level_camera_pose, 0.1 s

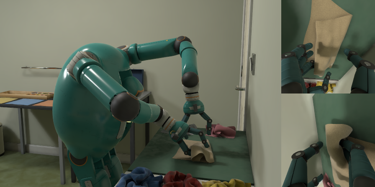R 241 433 1178, 79 57 -25, -55 82 15, 26, tips 0 -22 146, 12 21 147, -12 21 147. L 241 406 1297, 13 99 -10, 99 -12 5, 82, tips 0 51 146, 12 -48 146, -12 -48 147. Base. Camera 1299, 0 17 98, 100 1 0
R560608544579557475445582515026t500500500i500500500m500500500 L560602574513599490599488505082t500500500i500500500m500500500 B500500500

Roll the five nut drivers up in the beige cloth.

Ri500499500m500499500 L559604573509599490600491503075t500498500i500504500m500502500
